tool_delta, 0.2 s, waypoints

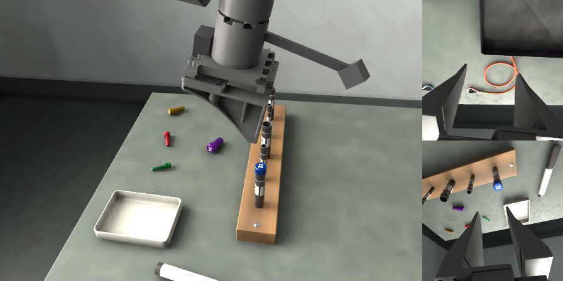R 42 306 401, -18 98 4, -26 -1 -97, 40. L -121 347 -147, 2 100 2, -40 3 -91, 75. Camera 469, -3 63 77, 100 5 0

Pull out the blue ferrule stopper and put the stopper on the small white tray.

R548518501499492494500
